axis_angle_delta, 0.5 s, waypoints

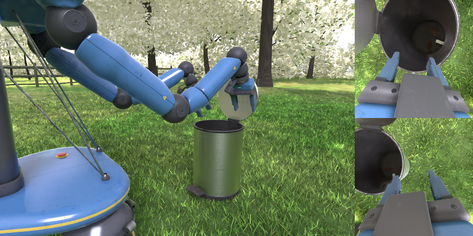R 725 -266 458, 42 7 -90, 29 -95 6, 64. L 699 -51 415, 39 -19 -90, -92 -12 -37, 64. Camera -70 -820 610, 60 77 -21, 79 -62 0

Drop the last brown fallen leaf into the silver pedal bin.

right position: 0.0 0.0 0.0
left position: -5.2 7.8 1.6; rotation: 0.49 0.87 0.05 0.2
